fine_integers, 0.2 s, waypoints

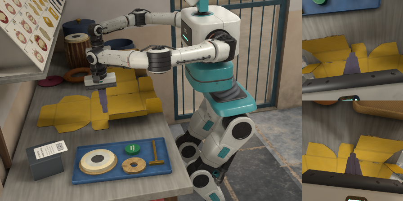R 558 -214 88, -1 7 -100, -100 -1 1, 0. L 555 150 89, -1 -7 -100, 100 1 -1, 0. Base. Camera 503 1495 803, -10 -88 -46, -99 15 -6
55834,-21400,8829,-22019,21812,934,0,55515,14957,8863,21752,22071,-897,0,0,0,0

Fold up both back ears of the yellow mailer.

57864,-24737,6329,-22033,21812,677,0,57516,18197,6363,21736,22086,-676,0,-1,-1,-1
